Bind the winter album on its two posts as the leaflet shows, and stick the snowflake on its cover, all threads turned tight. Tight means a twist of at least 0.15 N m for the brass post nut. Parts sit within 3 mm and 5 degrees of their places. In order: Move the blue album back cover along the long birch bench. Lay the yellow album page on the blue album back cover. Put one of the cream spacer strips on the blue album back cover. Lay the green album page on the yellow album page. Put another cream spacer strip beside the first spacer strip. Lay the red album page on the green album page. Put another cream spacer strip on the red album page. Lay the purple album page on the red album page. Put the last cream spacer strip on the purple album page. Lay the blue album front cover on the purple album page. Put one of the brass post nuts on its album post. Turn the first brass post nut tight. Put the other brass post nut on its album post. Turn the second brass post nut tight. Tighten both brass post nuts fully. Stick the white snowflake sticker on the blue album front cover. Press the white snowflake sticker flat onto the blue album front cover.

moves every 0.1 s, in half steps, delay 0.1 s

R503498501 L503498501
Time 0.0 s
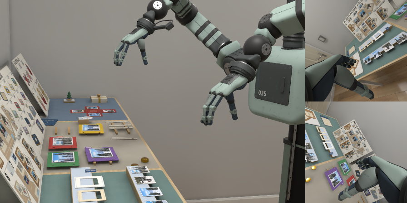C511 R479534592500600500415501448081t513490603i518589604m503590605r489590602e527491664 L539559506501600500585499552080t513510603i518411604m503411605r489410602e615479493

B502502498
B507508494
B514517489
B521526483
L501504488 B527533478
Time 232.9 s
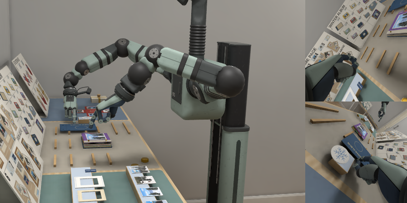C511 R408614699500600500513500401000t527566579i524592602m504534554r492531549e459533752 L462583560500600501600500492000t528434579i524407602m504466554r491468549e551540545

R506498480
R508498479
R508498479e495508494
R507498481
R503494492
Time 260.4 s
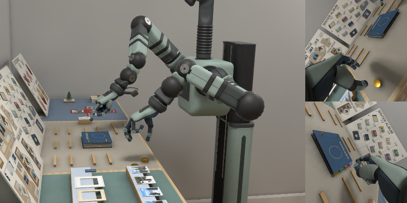C511 R447598658490600500416492447000t528566579i525593602m505534554r492531549e479506724 L489598579499600500600501507042t513487605i520433606m505433605r491467555e575564565

R490500503495464503500 L512536503t500495499i500504499m500502499
R492500502495464503500 L504520503t500499500i500502500m500502500
R494498501495462503500 L501508502t500495500i500503500m500503500
R495500503492462502500 L501500502t500501500i500499500m500501500
R493500503492462502500 Lt500501500i500499500
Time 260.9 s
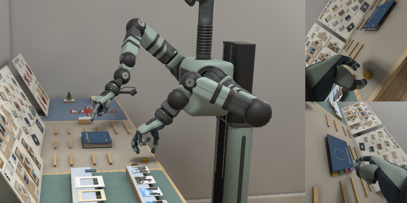C511 R445598658489599491439487422000t528566579i525593602m505534554r492531549e473510738 L492605579500600500600500509035t513484604i520436605m505436605r491467555e578566566

R493498503494462501500 Li500499500
R493500503494462501500
R492512502494466501500 Li500501500
R493528503494472501500
R496538502496482500500e477544507
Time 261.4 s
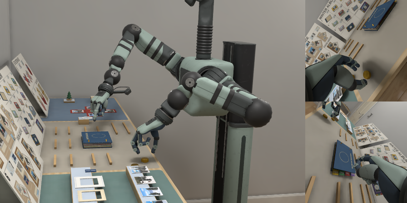C511 R442600658493598483467481408000t528566579i525593602m505534554r492531549e468518746 L492605579500600499600500509037t513485604i520436605m505436605r491467555e578566566

R501544502e479538499
R503540501e484530494
R501530502
R501518502
hold
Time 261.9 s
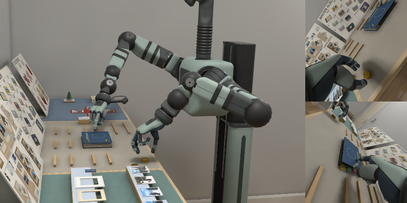C511 R442610658494598481471480406000t528566579i525593602m505534554r492531549e464525745 L492605579500600500600500509037t513485604i520436605m505436605r491467555e578567566

hold
hold
hold
R501502502
R500506500
R502508499
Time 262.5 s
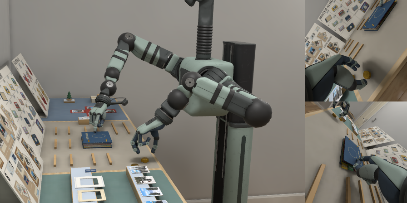C511 R442611658494598481471480406000t528566579i525593602m505534554r492531549e464526745 L492605579500600499600500509037t513485604i520436605m505436605r491467555e578566566

R502508499
R502510499
Ri500499501
R501506502i500498501
R501506502
